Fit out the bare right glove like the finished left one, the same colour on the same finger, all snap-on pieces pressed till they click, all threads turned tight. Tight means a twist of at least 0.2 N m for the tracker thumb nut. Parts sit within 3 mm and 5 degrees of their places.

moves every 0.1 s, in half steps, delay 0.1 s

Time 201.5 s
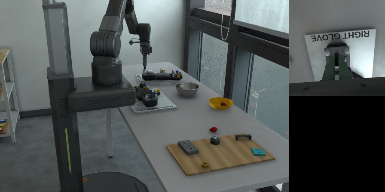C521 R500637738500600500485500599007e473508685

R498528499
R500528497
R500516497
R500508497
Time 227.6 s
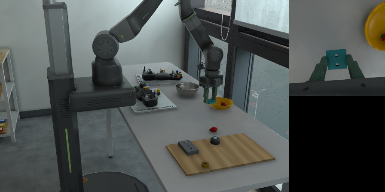C521 R578643599500600500582500558041e536502611

R454488627502468501500
R453490628502468501500
R453488628501470498500
R454488627501470498500
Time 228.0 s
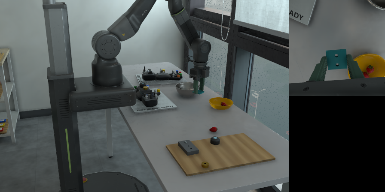C521 R568641627500600500566501575041e528499629

R456488628502468501500
R456490628502468501500
R454490627502470501500
R454492627502472501500
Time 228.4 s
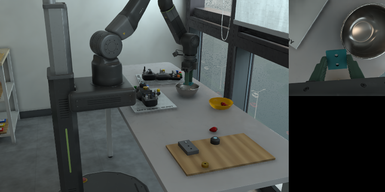C521 R559639654500600500547500588041e518497645

R454492627502472501500
R456492628503472500500
R456492625501472498500
R456492625500472500500
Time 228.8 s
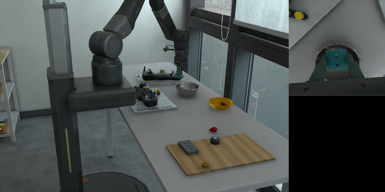C521 R549637681500600500528500596041e508499659

R454492627502474501500
R454494627502476501500
R456494625502476501500
R456496625502478501500
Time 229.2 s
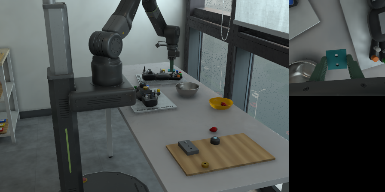C521 R540636709500600500508500600041e498503671

R458498619503480500500
R460500606501482498500
R468504584500482500500
R479508560502484501500
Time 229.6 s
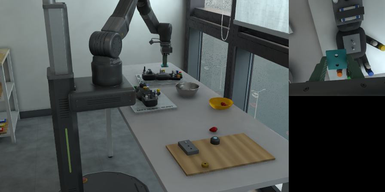C521 R531636734500600500493500600041e491511682

R489508534502488501500
R496506512
hold
R498500496
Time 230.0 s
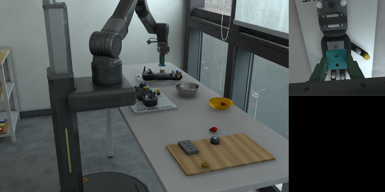C521 R528638744499600500484500599041e489517687

R498498499501500498500
hold
R500498497
hold
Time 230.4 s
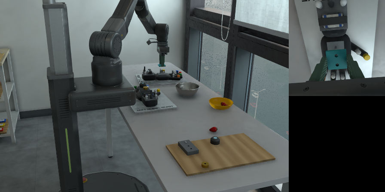C521 R528638744500600500484500599041e489517687

hold
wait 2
R499500494
hold
hold
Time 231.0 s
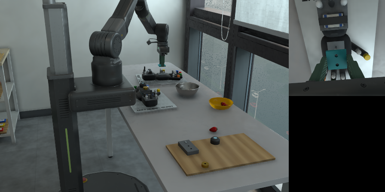C521 R528638743500600500484500599041e489517687

hold
R498508499
R498520499
R500522497
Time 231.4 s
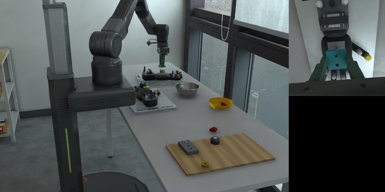C521 R528640743500600500484500599041e489517687

R500516497
R500516497
R498518499
R498520499
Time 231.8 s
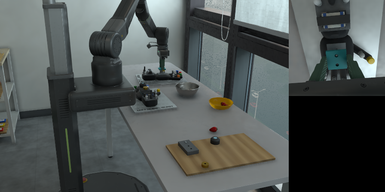C521 R528644743500600500484500599041e490520689

R498520499
R498522496
R500520497
R498514499
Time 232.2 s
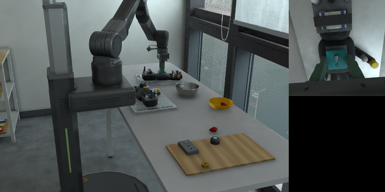C521 R528649743500600500484500599041e491523690

R498508499
R498504499
hold
hold
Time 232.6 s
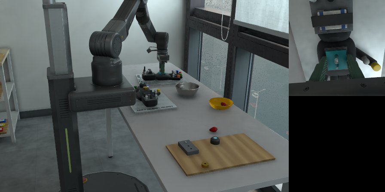C521 R528651743500600500484500599041e491525691

hold
R500498497500500500517
hold
hold
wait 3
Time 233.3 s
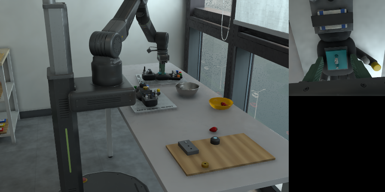C521 R528651743500600500484500599058e491525691

R497482498
R497456498
R506436482500498500500
R523428454500492500500
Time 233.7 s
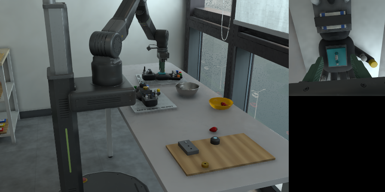C521 R528646743500600500484500599058e490522690

R538440423500486500500
R548462396500482500500
R551484380500480500500
R552492375500478500500
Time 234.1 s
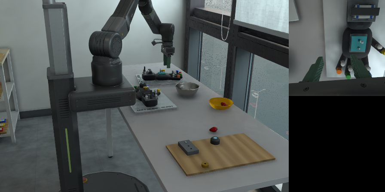C521 R537635725500600500474500596058e494510680

R548494373500478500500
R547496372498476499500
R543498371498474499500
R540500371498474499500
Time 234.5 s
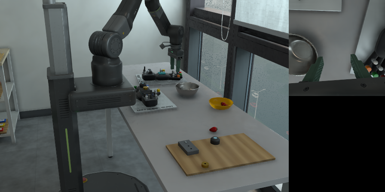C521 R547635698500600500457500590058e502502667

R537500371500472500500
R534502369500470500500
R529502368498470499500
R525504367498470499500
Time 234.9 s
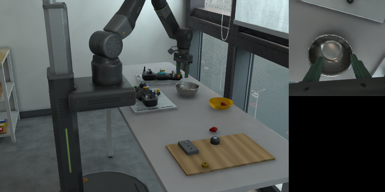C521 R556635667500600501437499578058e512496651

R522504368498468499500
R521506366498468499500
R516506365500468500500
R513506366500468500500
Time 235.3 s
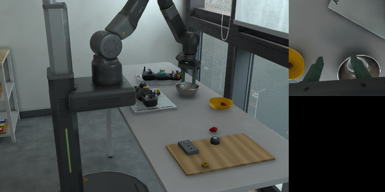C521 R560637639500600501421499561058e520494636

R509506365498468499500
R505508367498466499500
R501508366497466500500
R499508368497468500500
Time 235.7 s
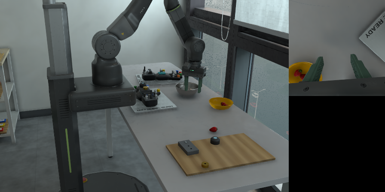C521 R561638614500600501410499543058e525494623

R495510367498468499500
R491510366498468499500
R488510366498468499500
R487512368500470500500
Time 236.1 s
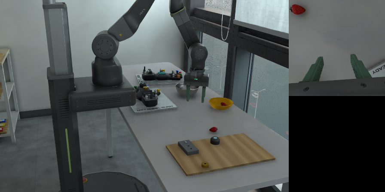C521 R560640586500600500402500521058e530495604

R481512368499470502500
R478512369497470500500
R475512369498472499500
R473514369498474499500
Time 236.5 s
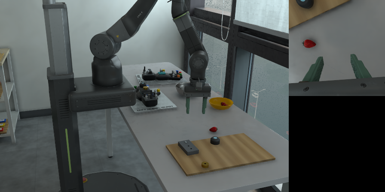C521 R556643558500600501400500499058e531498584

R468514371498474499500
R466516372497476500500
R465516379497478500500
R467518393500480500500
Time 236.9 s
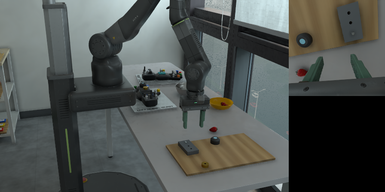C521 R548647527500600500402500479058e527505559

R471518417500482500500
R479518443497484500500
R487512467497488500500
R495508486
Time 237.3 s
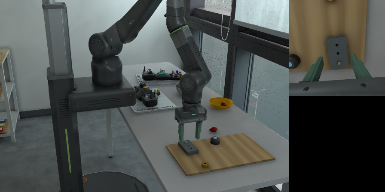C521 R544651514500600500405500469058e524508550

R498504499500498500500
hold
hold
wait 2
R499500502
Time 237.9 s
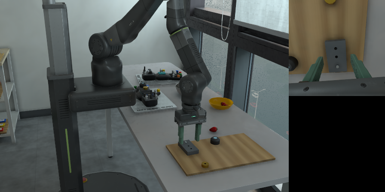C521 R544652513500600500406500467058e524510549

R499500504
hold
R499498504
hold
hold
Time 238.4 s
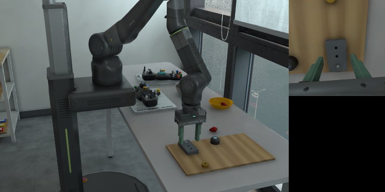C521 R544652513500600500406500467058e525510549

R499516502
R497532500
R497536500
R499526502
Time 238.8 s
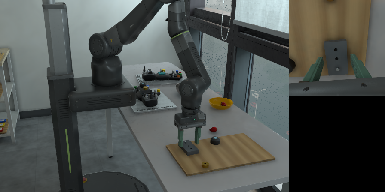C521 R544656513500600500406500467058e526513548

R499516502
R500508500
hold
R499500502
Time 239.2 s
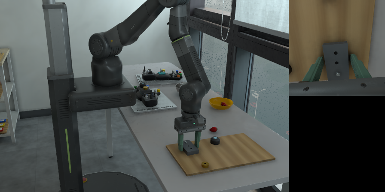C521 R544660513500600500406500467058e528516546

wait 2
R499498502498500499460
R499498502498500499460
R499498502500500500460
hold
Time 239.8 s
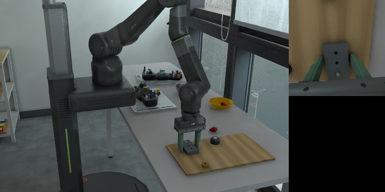C521 R544660513500600500406500467047e528516546

R497500500500500500490
R497500500500500500490
R500490510500504500490
R507472526500510500500
R518460555500514500500
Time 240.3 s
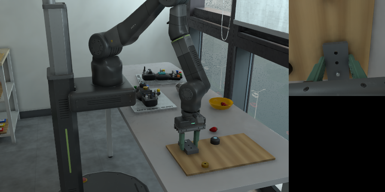C521 R545658515500600500405500470047e528514549

R527462589500516500500
R534468615500518500500
R537474628500522500500
R535476631501524498500
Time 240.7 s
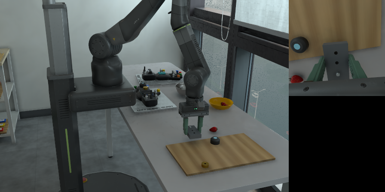C521 R551651534500600499402500481047e530508561

R531478633501524498500
R528480633502526501500
R525482634502526501500
R521484636501528498500
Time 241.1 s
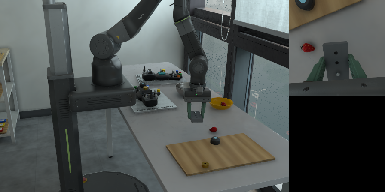C521 R558647562499600499400499500047e534502582

R518482636501530498500
R514482638501530498500
R510484637502530501500
R507486637502532501500
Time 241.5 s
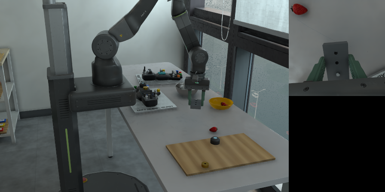C521 R562643595500600499403500524047e532498609

R504486638501532498500
R501486638501532498500
R497486637503532500500
R494488638502532501500
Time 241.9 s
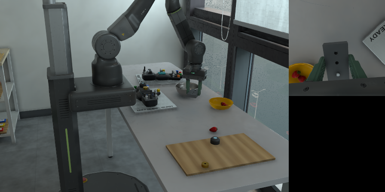C521 R562641620500600499410500544047e528497624

R490488637500534500500
R487488637501534498500
R483488636503532500500
R480488636503532500500
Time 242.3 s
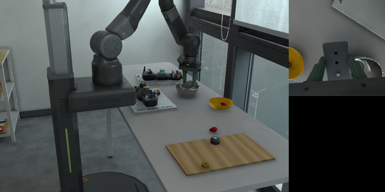C521 R560639649500600499423501564047e520497641

R475490636502532501500
R471490635502532501500
R468490632502530501500
R465490630501530498500
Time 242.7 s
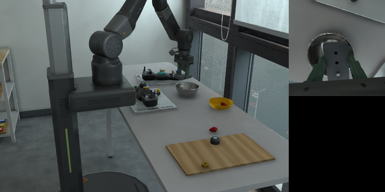C521 R555637678500600499440500580047e512499656

R462492630501528498500
R457494629502528501500
R456494628502526501500
R452494627502524501500
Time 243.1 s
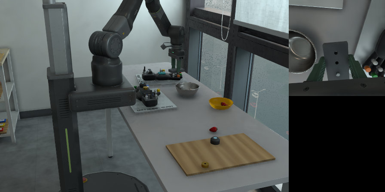C521 R546636706500600499458501591047e503503668

R448494625503524500500
R447498616501522498500
R450500603500520500500
R459504582502518501500
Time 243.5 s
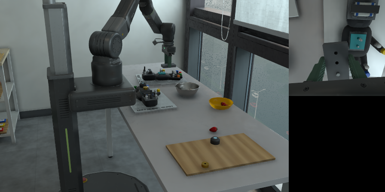C521 R536635733500600499474501597047e494511680

R471506556503516500500
R483508532503512500500
R493506512
R499504502500502500500
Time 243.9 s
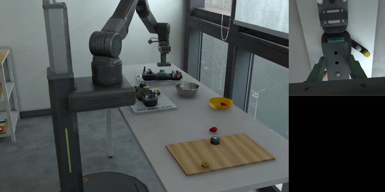C521 R530637744500600500484500599047e490517687

R500500497
hold
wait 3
R499498494
R499496492
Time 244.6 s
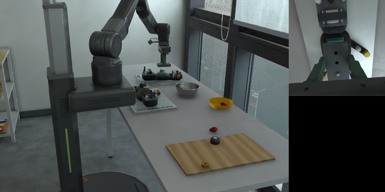C521 R530638744500600500485500599047e490517687

R499496494
hold
hold
R500510497
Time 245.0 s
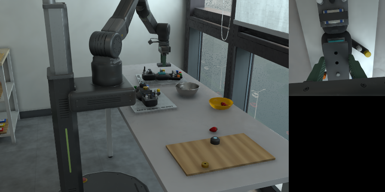C521 R530638743500600500485500599047e490517687

R501522498
R501522498
R498516499
R498518496
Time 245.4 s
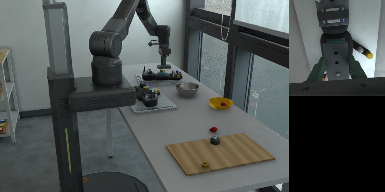C521 R531641743500600500485500599047e491519688

R500522497
R500524497
R498524499
R498518499
